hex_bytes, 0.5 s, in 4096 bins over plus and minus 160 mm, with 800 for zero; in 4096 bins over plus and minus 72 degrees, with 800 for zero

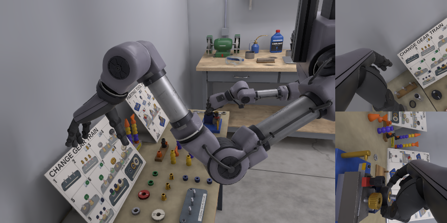R 186 664 1284, -42 71 56, -86 -10 -51, 24, tips 14 19 124, 23 73 126, 5 45 63, -12 43 56, -28 40 51. L -186 322 515, 0 100 0, 96 0 -28, 96, tips 15 12 123, 26 -105 124, 5 -106 125, -16 -106 122, -40 -102 103. Base. Camera 759, -4 45 89, 100 8 0

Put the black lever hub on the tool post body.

7A280E79C7FB8027FDB147FD7D280280382F803800800800800800800800800800800800800800800800000800800800800800800800800800800800800800800800800800800
